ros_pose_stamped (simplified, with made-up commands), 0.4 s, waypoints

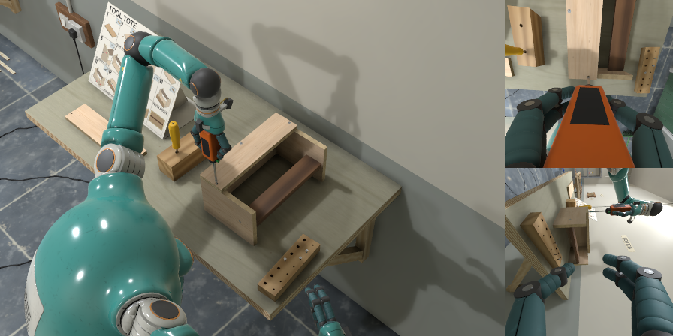R 448 -196 156, -3 100 2, -1 -2 100, 41, tips 0 -30 145, 12 28 147, -12 28 147. L 314 219 306, 0 0 -100, 51 -86 0, 35, tips 0 26 144, 12 -26 146, -12 -26 145. Base. Camera 105 -963 1605, 17 63 -76, 96 -29 -3
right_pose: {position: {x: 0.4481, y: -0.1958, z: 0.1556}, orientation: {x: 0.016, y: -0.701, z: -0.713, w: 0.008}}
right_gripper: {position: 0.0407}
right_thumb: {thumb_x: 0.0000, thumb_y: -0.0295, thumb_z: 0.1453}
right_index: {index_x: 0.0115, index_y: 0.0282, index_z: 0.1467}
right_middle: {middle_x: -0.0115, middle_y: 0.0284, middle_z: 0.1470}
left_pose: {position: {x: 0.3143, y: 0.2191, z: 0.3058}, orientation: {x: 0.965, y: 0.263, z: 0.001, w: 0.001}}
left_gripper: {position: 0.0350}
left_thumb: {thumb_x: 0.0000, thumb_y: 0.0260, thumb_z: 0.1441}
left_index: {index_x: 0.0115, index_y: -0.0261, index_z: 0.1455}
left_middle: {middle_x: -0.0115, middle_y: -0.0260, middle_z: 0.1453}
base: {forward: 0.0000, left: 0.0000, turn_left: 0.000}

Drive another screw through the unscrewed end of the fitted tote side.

right_pose: {position: {x: 0.4493, y: -0.1952, z: 0.1556}, orientation: {x: 0.016, y: -0.701, z: -0.713, w: 0.008}}
right_gripper: {position: 0.0408}
right_thumb: {thumb_x: 0.0000, thumb_y: -0.0297, thumb_z: 0.1461}
right_index: {index_x: 0.0115, index_y: 0.0283, index_z: 0.1467}
right_middle: {middle_x: -0.0115, middle_y: 0.0285, middle_z: 0.1470}
left_pose: {position: {x: 0.3151, y: 0.2201, z: 0.2900}, orientation: {x: 0.966, y: 0.259, z: -0.005, w: 0.002}}
left_gripper: {position: 0.0199}
left_thumb: {thumb_x: 0.0000, thumb_y: -0.0098, thumb_z: 0.1273}
left_index: {index_x: 0.0115, index_y: 0.0026, index_z: 0.1355}
left_middle: {middle_x: -0.0115, middle_y: 0.0041, middle_z: 0.1339}
base: {forward: 0.0001, left: 0.0000, turn_left: 0.000}
